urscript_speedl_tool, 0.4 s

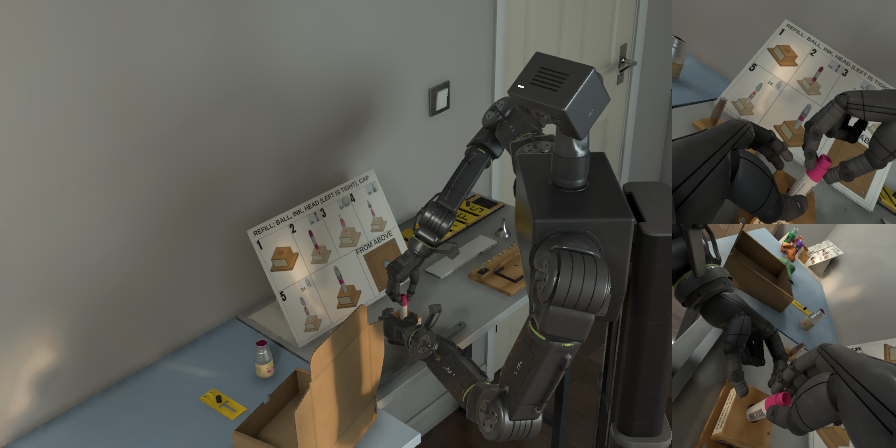R 87 1150 1690, -3 100 1, -88 -2 -47, 10, tips 13 28 104, 20 50 105, 5 51 105, -8 36 47, -18 35 43. L 79 1176 1662, 19 28 94, 98 0 -20, 36, tips 12 -15 105, 20 -64 105, 5 -63 105, -8 -34 55, -18 -33 50. Base. Camera 1245, -3 49 87, 100 6 0

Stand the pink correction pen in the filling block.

speedl(in_tool([0.000, 0.001, 0.000, 0.00, 0.00, 0.00]), a=5) # right
rq_move(207) # right
set_thumb([-0.001, -0.046, 0.013]) # right
set_index([0.003, 0.023, 0.005]) # right
set_middle([0.000, 0.032, 0.012]) # right
set_ring([0.000, 0.000, 0.000]) # right
set_little([0.000, 0.000, 0.000]) # right
speedl(in_tool([0.000, 0.000, 0.000, 0.00, 0.00, 0.00]), a=5) # left
rq_move(142) # left
set_thumb([0.000, 0.000, 0.000]) # left
set_index([0.000, 0.000, 0.000]) # left
set_middle([0.000, 0.000, 0.000]) # left
set_ring([0.000, 0.000, 0.000]) # left
set_little([0.000, 0.000, 0.000]) # left
set_base([0.000, 0.000, 0.000])
